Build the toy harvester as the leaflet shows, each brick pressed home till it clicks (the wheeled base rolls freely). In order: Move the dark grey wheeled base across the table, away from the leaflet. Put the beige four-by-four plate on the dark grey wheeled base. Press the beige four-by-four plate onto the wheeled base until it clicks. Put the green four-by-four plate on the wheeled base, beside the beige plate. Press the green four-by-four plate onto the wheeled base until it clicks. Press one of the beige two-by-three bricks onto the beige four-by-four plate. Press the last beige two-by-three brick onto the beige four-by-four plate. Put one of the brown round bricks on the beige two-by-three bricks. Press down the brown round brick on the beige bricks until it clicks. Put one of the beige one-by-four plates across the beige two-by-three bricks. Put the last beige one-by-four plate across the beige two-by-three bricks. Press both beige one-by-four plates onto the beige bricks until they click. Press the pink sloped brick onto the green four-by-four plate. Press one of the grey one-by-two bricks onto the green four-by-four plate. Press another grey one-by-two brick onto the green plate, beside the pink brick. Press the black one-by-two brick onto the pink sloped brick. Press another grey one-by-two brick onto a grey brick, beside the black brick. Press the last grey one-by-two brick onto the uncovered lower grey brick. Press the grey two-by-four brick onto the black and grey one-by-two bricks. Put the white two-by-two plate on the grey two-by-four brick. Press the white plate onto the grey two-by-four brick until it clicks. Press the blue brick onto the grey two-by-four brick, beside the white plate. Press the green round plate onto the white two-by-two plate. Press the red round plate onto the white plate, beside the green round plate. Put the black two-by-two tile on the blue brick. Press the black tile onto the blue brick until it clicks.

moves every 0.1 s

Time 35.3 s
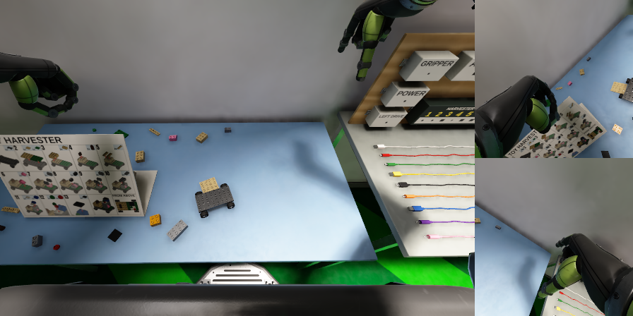C554 R559551351500600500500500600072t515488623i515605624m506544575r490540566l479539560e612541287 L410563325500600500482500402000t517460605i520449607m506456568r490459560l478459554e365547245 E500554

L494487499
hold
hold
hold
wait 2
L501500499
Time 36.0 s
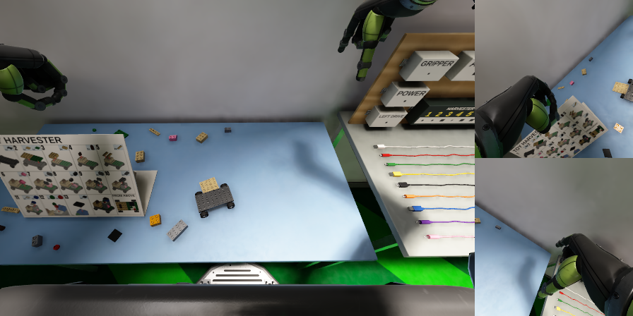C554 R559551351500600500500500600072t515488623i515605624m506544575r490540566l479539560e612541287 L408560325500600500483500402000t517460605i520449607m506456568r490459560l478459554e365546246 E500554

hold
hold
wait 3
B500502499
B500507497
B500513494
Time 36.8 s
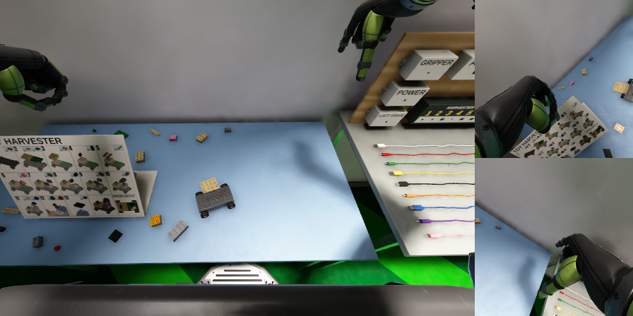C554 R559551351500600500500500600072t515488623i515605624m506544575r490540566l479539560e612541287 L408560325500600500483500402000t517460605i520449607m506456568r490459560l478459554e365546245 E500554

B501520491
L497500499 B501527488
L497500499 B501533485
B501538482
B502543480
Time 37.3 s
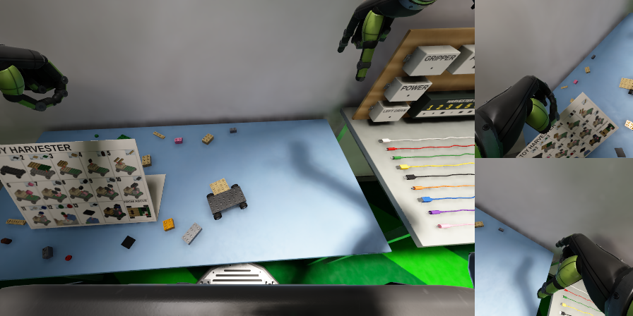C554 R559551351500600500499500600072t515488623i515605624m506544575r490540566l479539560e614541288 L408560325500600500483500402000t517460605i520449607m506456568r490459560l478459554e367546245 E500554

B502548478
B502553476
B502556474
B503559472
B503562472
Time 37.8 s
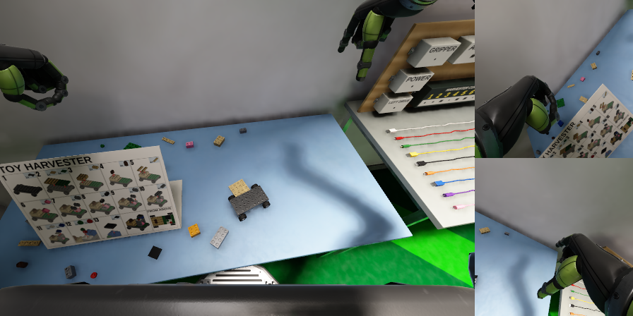C554 R559551351500600500500500600072t515488623i515605624m506544575r490540566l479539560e615541289 L408560326500600500483500402000t517460605i520449607m506456568r490459560l478459554e368546245 E500554

B503564471
B503564470
B503564470
B503564471
B503562471
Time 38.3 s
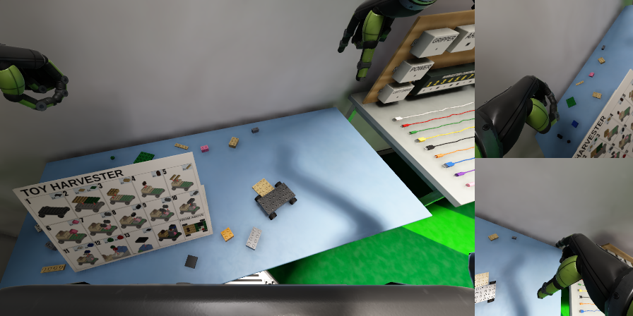C554 R559551351500600500500500600072t515488623i515605624m506544575r490540566l479539560e615541289 L408560326500600500483500402000t517460605i520449607m506456568r490459560l478459554e368546245 E500554

B503560472
B502558473
B502555475
B502551477
B502546479
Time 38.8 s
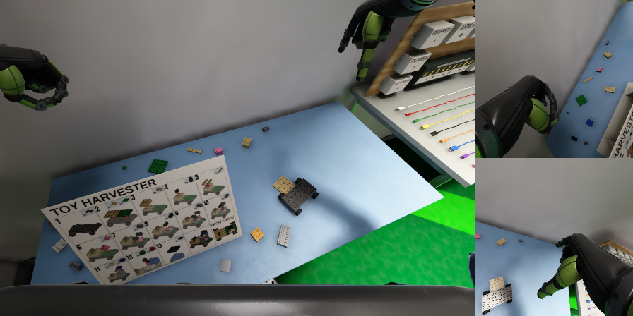C554 R559551351500600500500500600072t515488623i515605624m506544575r490540566l479539560e615541288 L409560325500600500483500402000t517460605i520449607m506456568r490459560l478459554e368546245 E500554

B502541481
B501536483
B501530486
B501524489
B501518492
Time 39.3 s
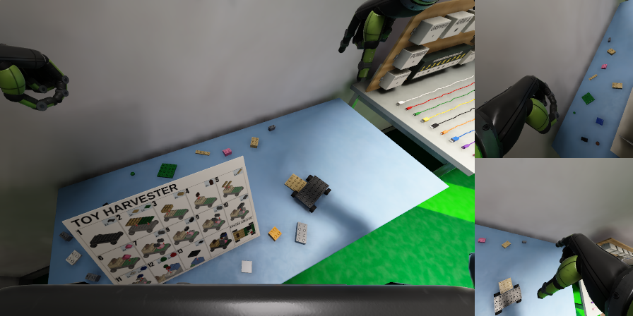C554 R559551351500600500500500600072t515488623i515605624m506544575r490540566l479539560e614542287 L409560325500600500483500402000t517460605i520449607m506456568r490459560l478459554e367546246 E500554

B500511495
hold
hold
hold
hold
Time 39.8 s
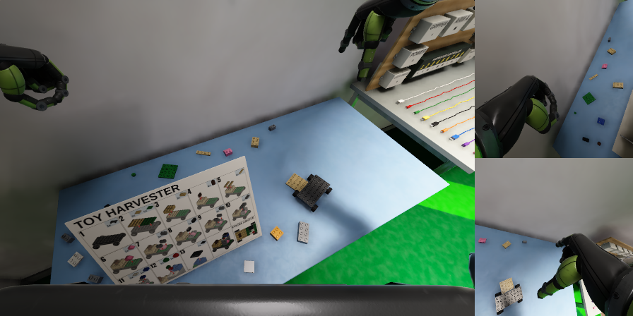C554 R559551351500600500500500600072t515488623i515605624m506544575r490540566l479539560e612542287 L409560325500600500482500402000t517460605i520449607m506456568r490459560l478459554e365546246 E500554

hold
hold
hold
hold
hold
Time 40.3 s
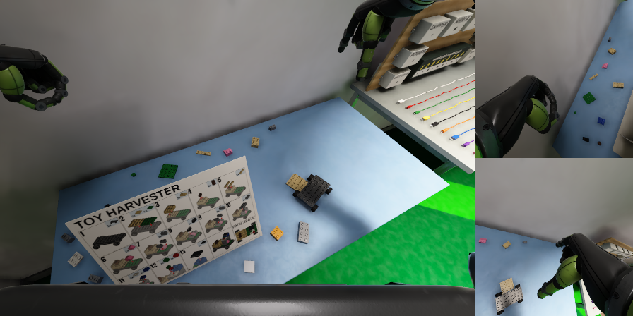C554 R559551351500600500500500600072t515488623i515605624m506544575r490540566l479539560e613541287 L408560325500600500483500402000t517460605i520449607m506456568r490459560l478459554e365546246 E500554

hold
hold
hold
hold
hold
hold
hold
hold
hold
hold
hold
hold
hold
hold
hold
Lt501498500
hold
hold
hold
hold
hold
hold
hold
hold
hold
Lt500499499
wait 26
R499500499500500501500
R496503499499500503500
R490506498498500507500
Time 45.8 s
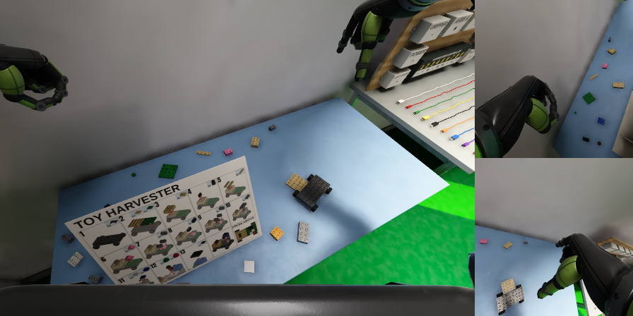C554 R558551351498600499500500600072t515488623i515605624m506544575r490540566l479539560e612542287 L408560325500600500483500402000t517460606i520449607m506456568r490459560l478459554e365546246 E500554

R485509498496500511500e500502500
R480512497494501514500e500502500
R476514495492502517500e501507500
R470516494490502521500e500509501
R466516492487504525500e501510500
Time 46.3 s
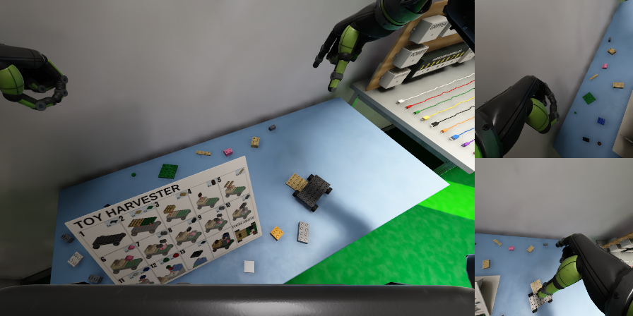C554 R545558349471595487500513599072t515488623i515605624m506544575r490540566l479539560e613545287 L408560325500600500483500402000t517460606i520449607m506456568r490459560l478459554e365546246 E500554

R464514491484506529500e502513499
R462510490481509532500e502513499 Le501497499
R462507490476512534500e502513499
R463503491471514537500e502514498
R467498495467517538500e502517497
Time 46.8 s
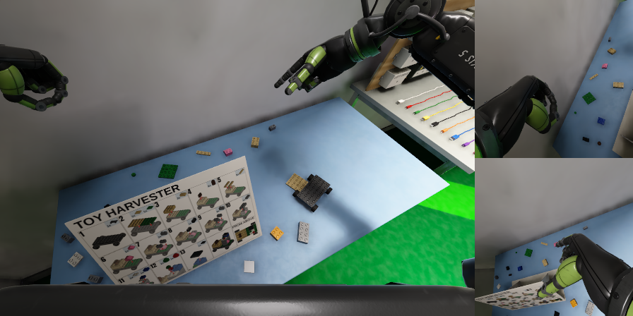C554 R522562343421551467498551586072t515488623i515605624m506544575r490540566l479539560e613551287 L408560325500600500483500402000t517460606i520449607m506456568r490459560l478459554e365546246 E500554

R473494501462520539500e502517497
R480493509457523540500e502517496
R489496518452526540500e502519495
R499500527449528539500e503517493
R510512535445529539500e502520493 Lt501498499
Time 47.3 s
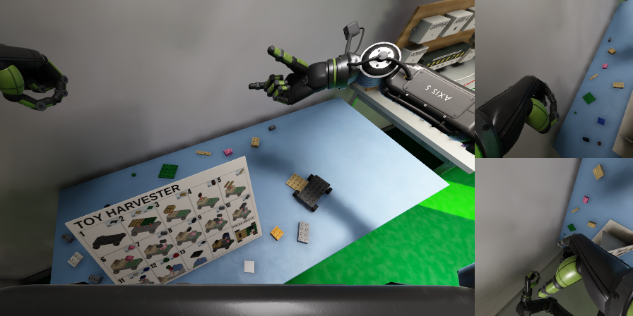C554 R512557352406467504469591529072t515488623i515605624m506544575r490540566l479539560e614560285 L408560325500600500483500402000t517460606i520449607m506456568r490459560l478459554e365546246 E500554

R520524540442530539500e502519493
R525529538444530538500
R523518530450528537500
R520506521456526538500
R520506514459525538500
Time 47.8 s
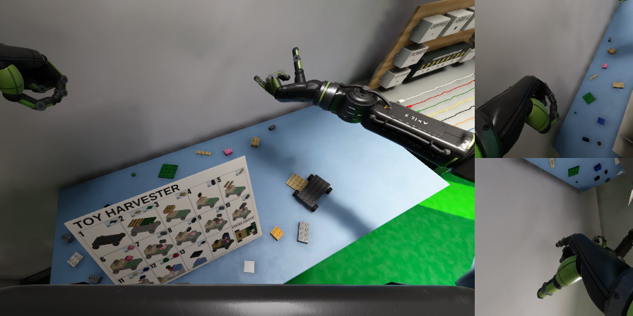C554 R525566374462463585414548483072t515488623i515605624m506544575r490540566l479539560e615568281 L408560325500600500483500402000t517460605i520449607m506456568r490459560l478459554e365546246 E500554

R521515508460524537500e500513494
R522522503461523537500e500512494
R522527498462523536500
R524533493465521534500
R527543490466521532500e504512487
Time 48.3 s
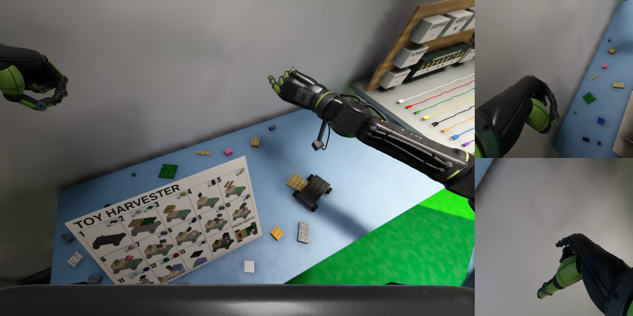C554 R538582376509525596403479514072t515488623i515605624m506544575r490540566l479539560e616575277 L408560325500600500483500402000t517460605i520449607m506456568r490459560l478459554e365546246 E500554

R529558485464523530500e505508487
R529564480464524528500e505507487
R527564474466525526500e505507487
R524557471469525522500e504506488
R520550469472524519500e503505490
